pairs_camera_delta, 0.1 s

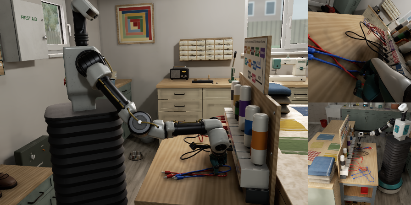R 274 314 1149, 12 97 21, 13 -22 97, 6, tips 18 31 106, 18 62 107, 6 43 74, -10 40 66, -21 39 59. Base. Camera 593, -4 -97 -22

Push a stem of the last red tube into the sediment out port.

position x=+8 y=+17 z=+5 rotation rx=+0.3 ry=-0.8 rz=+3.5 grip=+2 thumb thumb_x=+0 thumb_y=-1 thumb_z=+1 index index_x=+0 index_y=+2 index_z=+1 middle middle_x=+0 middle_y=+0 middle_z=+1 ring ring_x=+0 ring_y=+0 ring_z=+1 little little_x=+1 little_y=+0 little_z=+0 | base forward=+0 left=+0 turn_left=+0.0
